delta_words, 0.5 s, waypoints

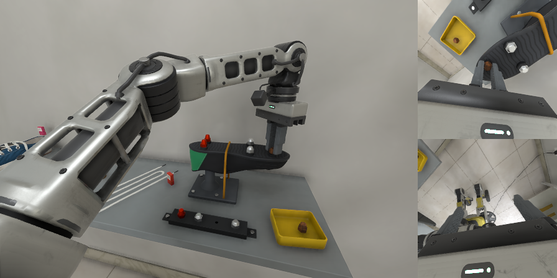R 371 12 -41, 0 100 0, 81 0 -59, 110. L 167 182 415, 0 100 0, -43 0 90, 16. Base. Head 36 21. Camera 355, 0 36 93, 100 0 0

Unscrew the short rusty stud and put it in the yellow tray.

R right 0 L right 0 ccw 64 close 16 B500500500
